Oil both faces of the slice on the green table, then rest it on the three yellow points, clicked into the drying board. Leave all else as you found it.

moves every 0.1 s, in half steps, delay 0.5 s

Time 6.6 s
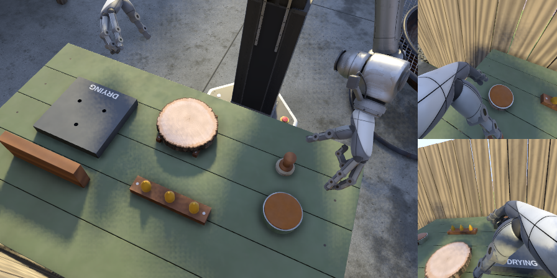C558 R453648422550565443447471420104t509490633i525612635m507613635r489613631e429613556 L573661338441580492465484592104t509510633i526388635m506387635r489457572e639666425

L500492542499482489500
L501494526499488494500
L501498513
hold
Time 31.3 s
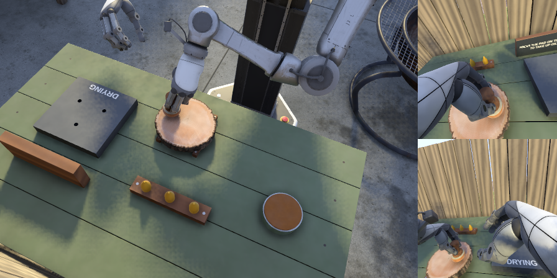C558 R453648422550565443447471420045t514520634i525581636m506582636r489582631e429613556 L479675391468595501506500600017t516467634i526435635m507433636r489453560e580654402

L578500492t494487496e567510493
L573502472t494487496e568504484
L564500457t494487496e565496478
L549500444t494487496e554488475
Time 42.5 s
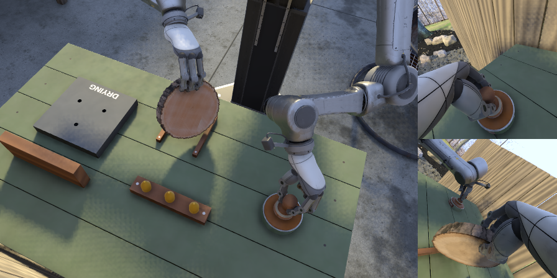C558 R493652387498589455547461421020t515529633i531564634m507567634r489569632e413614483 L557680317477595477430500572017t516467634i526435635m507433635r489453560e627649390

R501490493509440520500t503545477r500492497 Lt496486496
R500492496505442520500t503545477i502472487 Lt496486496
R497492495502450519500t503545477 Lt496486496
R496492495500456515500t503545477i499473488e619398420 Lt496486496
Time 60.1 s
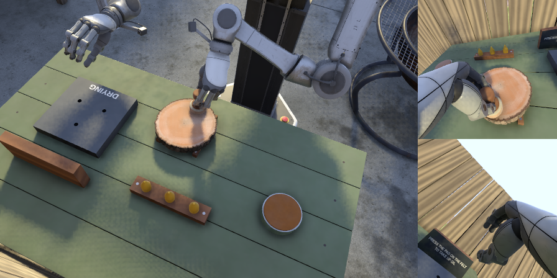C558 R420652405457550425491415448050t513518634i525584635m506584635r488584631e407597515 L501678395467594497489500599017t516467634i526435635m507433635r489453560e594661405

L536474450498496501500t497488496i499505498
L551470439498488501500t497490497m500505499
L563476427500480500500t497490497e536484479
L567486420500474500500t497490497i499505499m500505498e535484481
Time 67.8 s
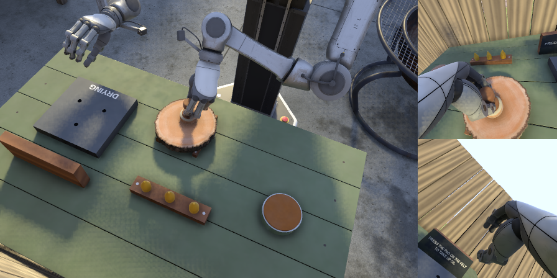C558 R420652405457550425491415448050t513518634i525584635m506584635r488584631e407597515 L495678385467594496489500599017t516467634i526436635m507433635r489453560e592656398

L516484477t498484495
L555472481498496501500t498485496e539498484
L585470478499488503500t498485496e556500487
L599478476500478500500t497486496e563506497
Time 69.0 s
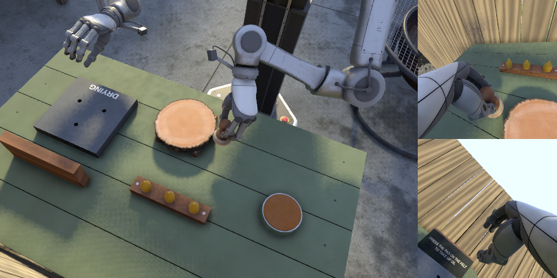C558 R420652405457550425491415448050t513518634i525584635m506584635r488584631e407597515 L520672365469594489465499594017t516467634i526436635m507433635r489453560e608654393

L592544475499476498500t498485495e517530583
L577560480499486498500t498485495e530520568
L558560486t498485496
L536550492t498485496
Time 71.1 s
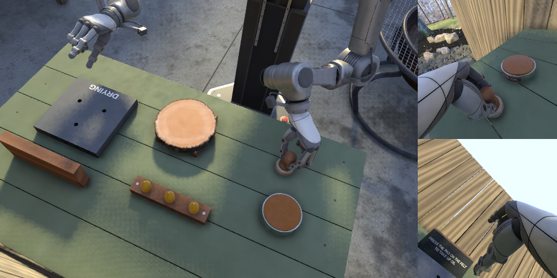C558 R420652405457550425491415448069t509493634i517610635m506547590r489543585e407597515 L564688352477595478430500572017t516467634i526435636m508433636r489453560e624672430

R505498497499500498500t500502501i500498501 Lt498492498i499503499m500504499
R516504482500504487500 Lt499498500i500501500m500501500
R527508463499508474500t501505501i500498501 L504498503t500501500i500499500m500499500
R539512446500512462500t501506500i500496500 L505498502
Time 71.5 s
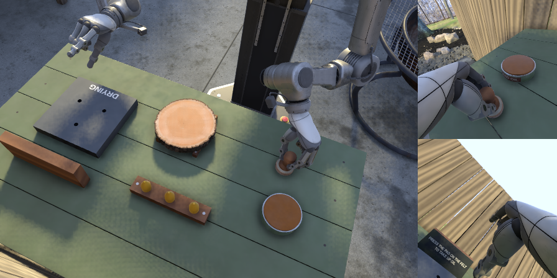C558 R420652405457550425491415448073t509490633i516613634m506547580r489543572e407597515 L564688352477595478430500572017t516467634i526435636m508433636r489453560e624672430

R547516436499516454500t500507501i500491502r500500499 L505498502i500499500m500499500
R551518430499516450500t500524503i501474503m500500497r500500497 Lt500501500i500499500m500499500
R551520430499516450500t500501500i500505499m500501500r500499500 L504498503t500503500i500497500m500496500
R551520430500516449500t500498498i500511497m500500501e525562431 L504496503t499507500i500491500m500493500r500502504
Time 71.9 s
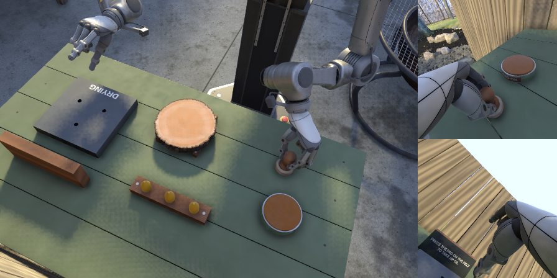C558 R422653403459553426484416449071t509492634i516610635m506547580r489544572e407598514 L564688352477595478430500572019t515468634i526435636m508433636r489453560e624672430

R549520431500516449500t499496497i499511496e528554427 L504496503t499509500i499488500m499491500r500501505
R551518430500516449500t501505499i500497498e533554429 L504496503t498510500i499488500m499490500r500501506
R549520431500518449500t502509500i500492499e538556431 L506494504t499509499i500490499m499491499r500501506
R549522431499518450500t502510500i500491500e542550430 L511476508t499505500m500494499
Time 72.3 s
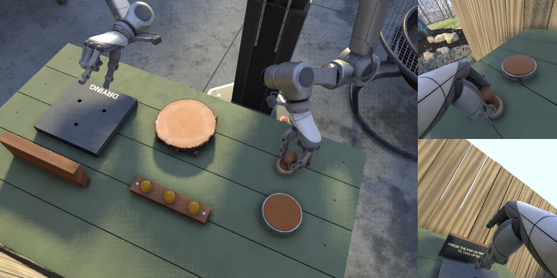C558 R432657389472564429452426453043t511508636i517587639m506547579r489544570e410611504 L564688352477595478430500572022t515470634i526433636m508431636r489453560e624672430

R549522431499516450500t501505500i500490500 L512456512i500497500r500502504
R549522431499516450500t501505500i500490500 L516442515
R551526430499516452500t501505500i500489500e553540433 L520436519497500504500t500499500e488504503
R550536428500514462500t501508500i500495500e555536433 L525436526491500509500e486512537
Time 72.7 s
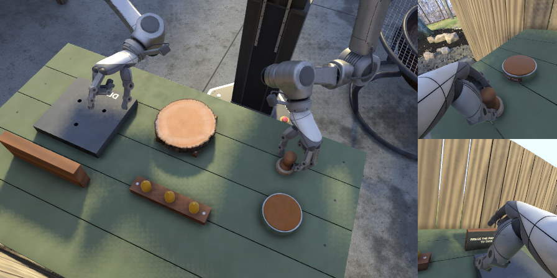C558 R444663372492572431420454461048t512508634i516596635m506547580r489543571e418627486 L564687353477595478430500572047t513482634i526418636m507418636r489455567e625672431

R549542431501510473500t500504500i500497500e558532435 L530440530483500517500e502512556
R543538445500504485500t501513498i502484497m500500498r500501498e551526448 L535448532477500522500
R530530464t500497500i500498500m500501500r500501500e536516463 L535456532476500524500
R516516482t499498501m500500501 L533460533474500525500
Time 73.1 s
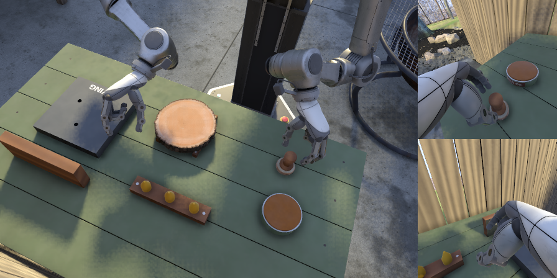C558 R454668358509572431406483471035t513515634i516585635m506547580r489543571e425634476 L567678355476594477430500572053t513484634i526415636m507415635r489457571e625672430

Rt499502500i499500500m500500501r500500501 L530462532474500525500
Rt500502500i499502500 L530466530478500524500
L523472525482500519500
L513484514490500511500
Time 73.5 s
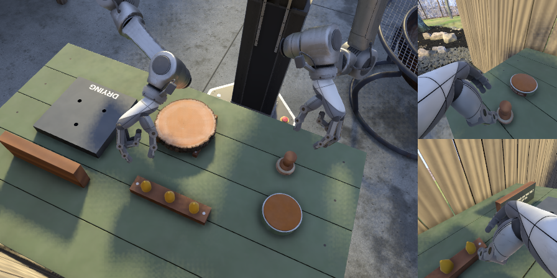C558 R463677345517570430403500476018t514525633i518572634m507547579r489543570e437641464 L573666360465587466430500572052t513483634i526415636m507415635r489457571e626673440

L504494505495500504500
hold
hold
hold
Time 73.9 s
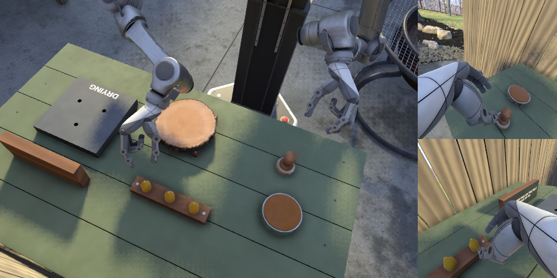C558 R464678343517569430403500476022t514524634i516577635m507547580r489544571e439642461 L579657366451573453430500572052t513483634i526415636m507415635r489457571e637672455

hold
R500498504
R498498505 L499498503
hold
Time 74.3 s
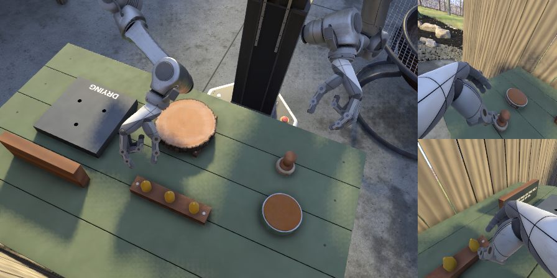C558 R464678343517570430403500476024t514523634i516579635m507547580r489544571e439642461 L579656367448570450431500572052t513483634i526415636m507415635r489457571e640671460

hold
hold
R504514485
R509528467
R509536458500502500500
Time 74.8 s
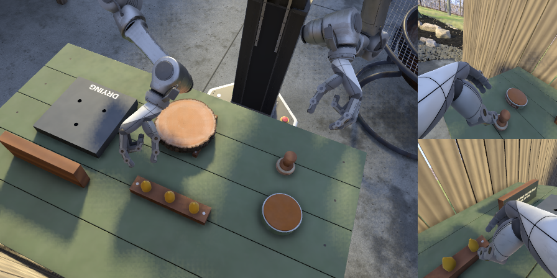C558 R464678344517570430403500476024t514523634i516579635m507547580r489544571e439642462 L579656367448570450430500572052t513483634i526415636m507415635r489457571e640671460

R510534460 L503500501
R508528470
R505520478t500501500i500499500e518498476
R502510490t501504500i500495500
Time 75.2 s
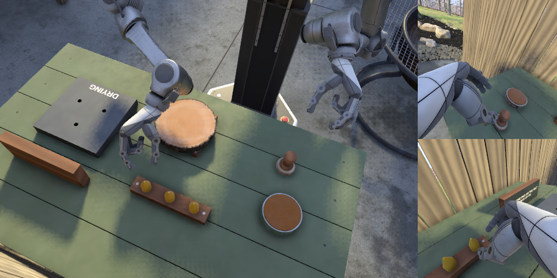C558 R464680341517569430403500476024t514523634i516579635m507547580r489544571e440642461 L579656367448570450430500572052t513483634i526415636m507415635r489457571e640672460

R503502496t501508500i500492500 L499498503
R502500499t501510500i500490500
Rt502510500i501490500
Rt500504499i501495499
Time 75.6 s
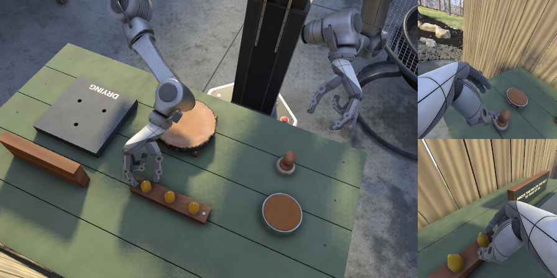C558 R466688333516570430403500477024t514523634i516579635m507547580r489544571e447644454 L579656367448570450430500572052t513483634i526415636m507415635r489457571e640671460

Rt501519493i503480492m500500498r500500498
R499496503t504534485i506465483m500500496r500500497
Rt505541480i507461479r500500497
R501494502t505540480m500500497r500500497
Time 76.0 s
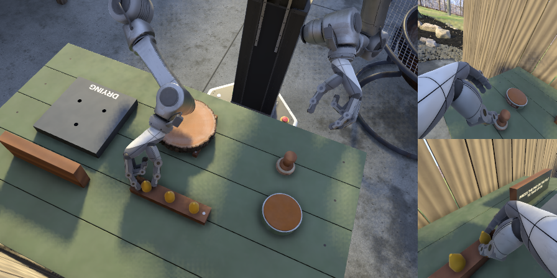C558 R466689332516569430403500477011t515531634i516571636m507547580r489544571e448644452 L579656367448570450430500572052t513483634i526415636m507415635r489457571e640672460

R501494502t505541480i507460479m500500497r500500497
R501490502t505540480i507459478m500500497r500500497
R501486502t505540480m500500497r500501497
R501480502t505540480m500500497r500501497
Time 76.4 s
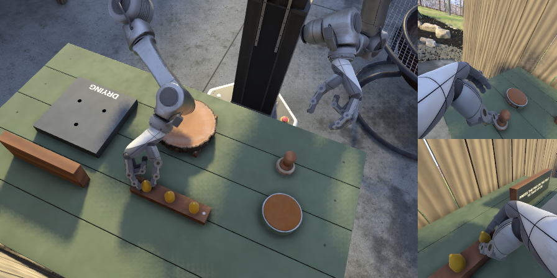C558 R466688332516570430403500477008t516533633i517568635m507547577r489544569e448644452 L579656367448570450430500572052t513483634i526415636m507415635r489457571e640672460

R499474503t505540480m500500497r500501497
R490464511t505540480m500500497r500501497
R477454522t505540480m500501497e467482513
R461446536500502500500t505540480r500501499e453476526
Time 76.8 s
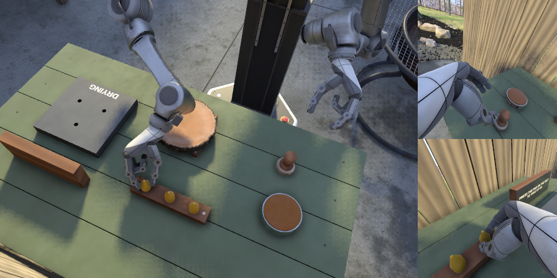C558 R466687332516570430403500477007t516534633i517569635m507547573r489544565e447644452 L579656367448570450430500572052t513483634i526415636m507415635r489457571e640672460

R447442547499506498500t505540480m500501499e449476537
R435454559501512497500t505540480e452482549
R429470566500516500500t505540480e457488555
R427484570500518500500t505540480e465494558
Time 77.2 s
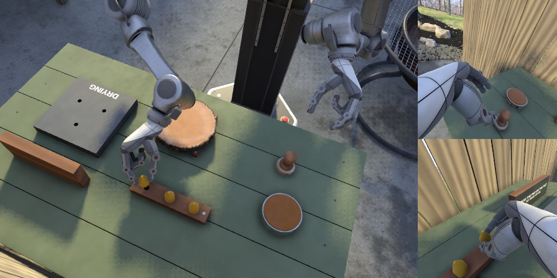C558 R465681333516570430403500477008t516534633i517569635m507547569r489545561e446642453 L579656367448570450430500572052t513483634i526415636m507415635r489457571e640672460

R425494570500520500500t505540480e470496558
R423500571500522500500t505540480e472494557
R425500570501522502500t505540480e475494556
R427500570501522502500t505540480e478494557
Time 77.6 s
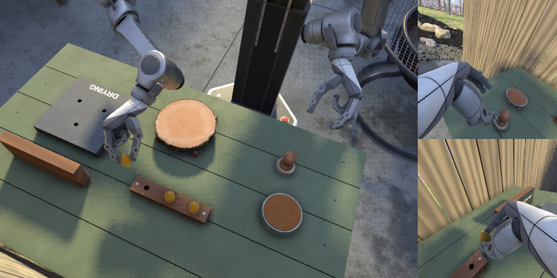C558 R453671344513569429401501483008t516534633i517569635m507548568r489546560e435638461 L579656367448570450431500572052t513483634i526415636m507415635r489457571e640672460

R427500570500522500500t505540480
R426500568500522500500t505540480e496512562
R426502568500520500500t505540480e499512560
R429514566501516502500t505540480e497506561
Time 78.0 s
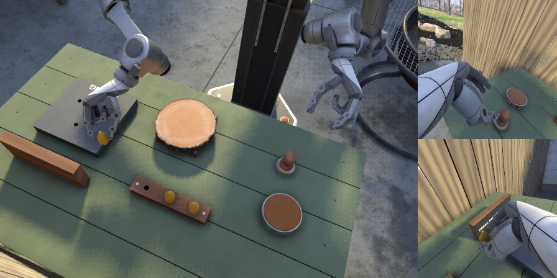C558 R436670358502569428400501497008t516534633i517569635m507548568r489546560e428636474 L579656367448570450431500572052t513483634i526415636m507415635r489457571e640672460

R434524562501512502500t505540480e506514559
R446532550t505540480e511518552
R461528536t505540480e506508537
R481516520t506540480e500500518
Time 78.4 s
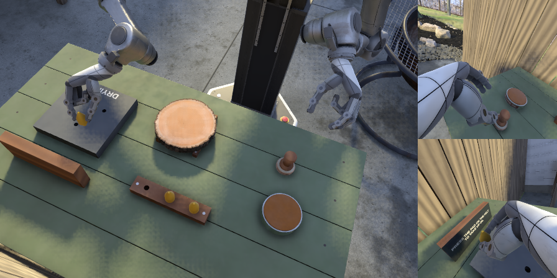C558 R420670373491570429401501513008t516534633i517569635m507548568r489546560e424636487 L579656367448570450431500572052t513483634i526415636m507415635r489457571e640672460

Rt506540480
Rt506540480
Rt506540480
Rt506540480
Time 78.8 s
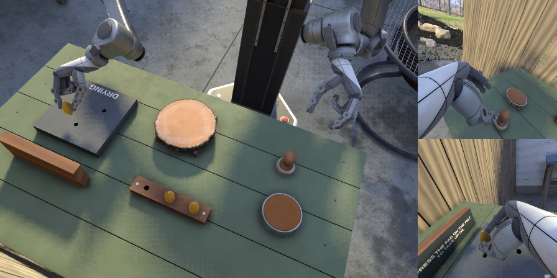C558 R406676385487570430402501519008t516534633i517569635m507548568r489546560e425639500 L579656367448570450431500572052t513483634i526415636m507415635r489457571e640671460

Rt506540480
Rt506540480
R504498498t506540480
Rt506540480
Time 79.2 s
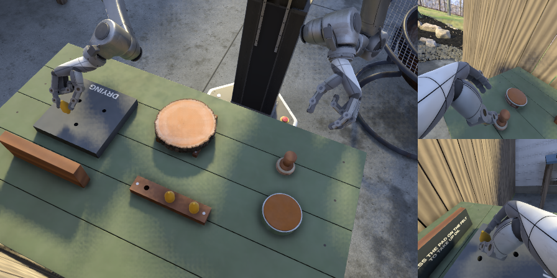C558 R405677386486570430402500520008t516534633i517569635m507548568r489546560e425639503 L579656367448570450430500572052t513483634i526415636m507415635r489457571e640672460

Rt506540480
Rt506540480
Rt506540480
R506500495t506540480
R517508483t506540480
R522514476500502500500t506540480
R524518476t506540480
R518516483502500499500t506540480
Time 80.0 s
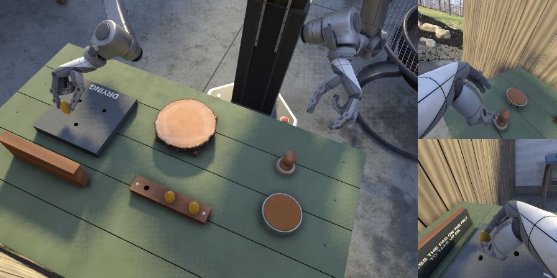C558 R405677386486570430402500520008t516534633i517569635m507548568r489546560e425639502 L579656367448570450430500572052t513483634i526415636m507415635r489457571e640672460

R510516493t506540480
R504514500t506540480e503502496
R504514503t506540480e501500497
R501508502t506540480
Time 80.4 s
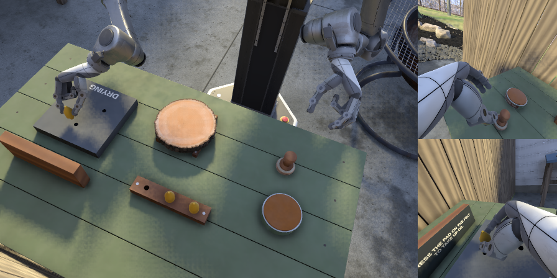C558 R408680382486570430402500520008t516534633i517569635m507548568r489546560e427641499 L579656367448570450430500572052t513483634i526415636m507415635r489457571e640672460

Rt506540480
R503500501t506540480
Rt506540480
Rt506540480
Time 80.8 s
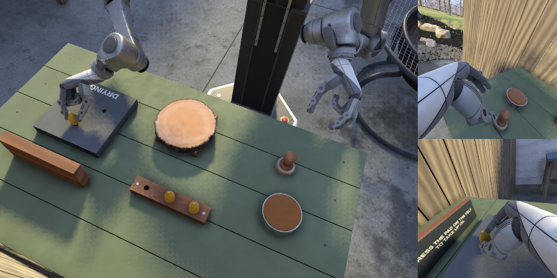C558 R410684380486570430402501520008t516534633i517569635m507548568r489546560e429643496 L579656367448570450430500572052t513483634i526415636m507415635r489457571e640672460

R503502501t506540480
R503506501t506540480e512512501
R501510502t506540480e519520502
R501514502t506539480e519522502
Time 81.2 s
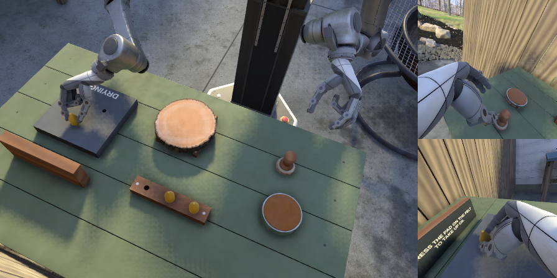C558 R410685380486570430402501520008t516534633i517569635m507548568r489546560e429643496 L579656367448570450430500572052t513483634i526415636m507415635r489457571e640671460

R501516502t506539481e516518501
R500514500t506539481i508458477e511510499
R501516502t506539481e506506499
R501520502t506539481e506506499
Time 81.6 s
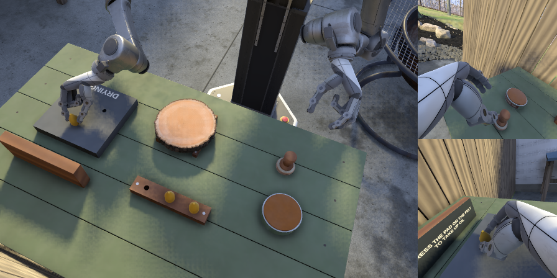C558 R410685380486570430402501520008t516534633i517569635m507548568r489546560e431645497 L579656367448570450430500572052t513483634i526415636m507415635r489457571e640671460

R501524502t506539481e506506499
R501526502t505539480i508458478
R501530502501500497500t505539480
R502528504t505540480
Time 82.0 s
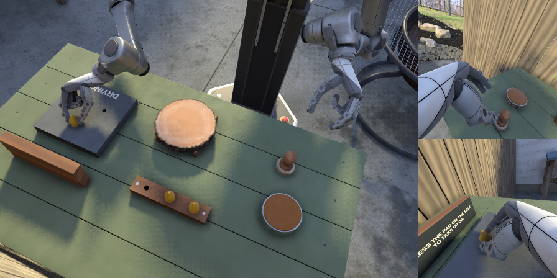C558 R410686380486570430402500520008t516534633i517569635m507548568r489546560e433647497 L579656367448570450430500572052t513483634i526415636m507415635r489457571e640671460

R501528502t505539481
Rt505539481
Rt505539481
Rt505539481
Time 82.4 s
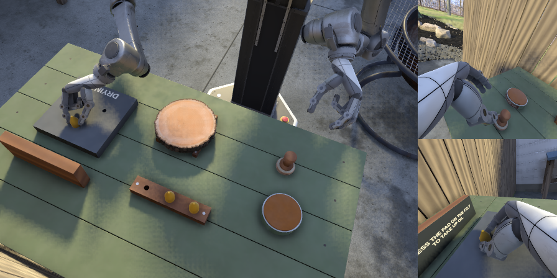C558 R410688380486570430402500520008t516535633i517569635m507548568r489546560e433648497 L579656367448570450430500572052t513483634i526415636m507415635r489457571e640671460

Rt505539481
Rt505539481
Rt505539481
Rt505539481
Rt505539481
Rt505539481
Rt505539481
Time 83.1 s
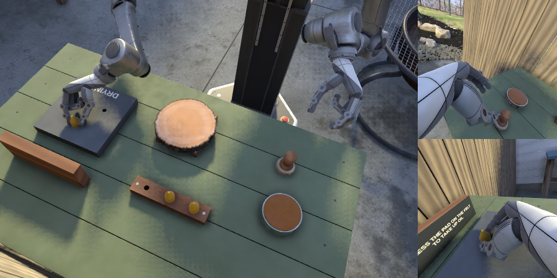C558 R410688380486569429402500520007t516535633i517569635m507548568r489546560e434648497 L580656367448570450430500572052t513483634i526415636m507415635r489457571e640671460

Rt503530487i505467485
R500520500t501511497i501488497
R500512500t500499500i500501500
R500508500
hold
R499500503t500499500i500501500
Rt500498500i500502500
R501498502t499491500i500507500m500499504r500499503
R502494504t498488501i499508500m500499507r500499506
R502474510t498488501i499505500m500498508r500499506
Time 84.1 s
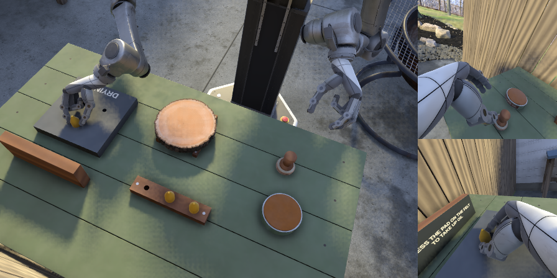C558 R410689380487570430402501520011t516533633i517571635m507548568r489546560e434648497 L579656367448570450430500572052t513483634i526415636m507415635r489457571e640672460

R509452515t499495501i499500500m500500507r500499506e483484510
R530440503500494500500t500501500m500500505r500499505e483482501
R554442484500486500500i500499500e490490487
R574458459499482503500t500502500e503500468
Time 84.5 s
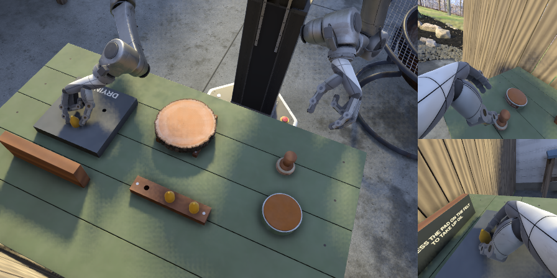C558 R410689380487570430402501520014t515531633i517575635m507548569r489546561e434648497 L579656367448570450430500572052t513483634i526415636m507415635r489457571e640671460

R586478442499478503500e513508452
R591490435500476500500e518510445
R591490435500476500500e518510443
R589490436498476501500e519508442
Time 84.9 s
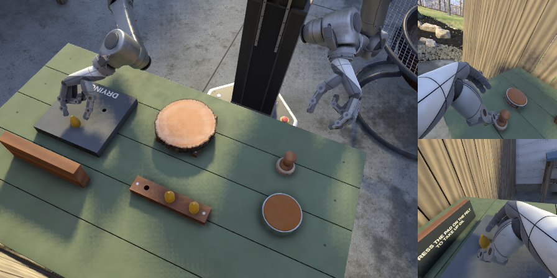C558 R412681382488570430402501519026t514521634i516579635m507547579r489544569e431646499 L579656367448570450430500572052t513483634i526415636m507415635r489457571e640672460

R589490436497476499500e521506442
R589490436499476498500e523504441
R590490438500476500500e525502440
R589490436498476501500e528498438
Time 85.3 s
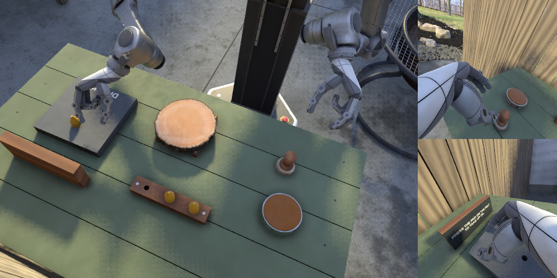C558 R430675371498570429400500504024t514522634i516579635m507547580r489544571e433647490 L579656367448570450430500572052t513483634i526415636m507415635r489457571e640671460

R589494436498478501500e530498437
R587508440500482500500e537502438
R580524445499486498500e546508443
R566530456499492498500e546510456
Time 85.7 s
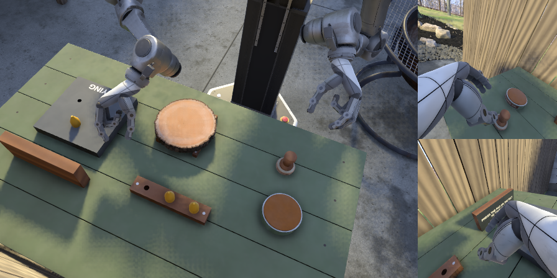C558 R449673357510570429401500486024t514523634i516579635m507547580r489544571e438648477 L579656367448570450430500572052t513483634i526415636m507415635r489457571e640672460

R546528470e538510469
R523518487
hold
R499498503
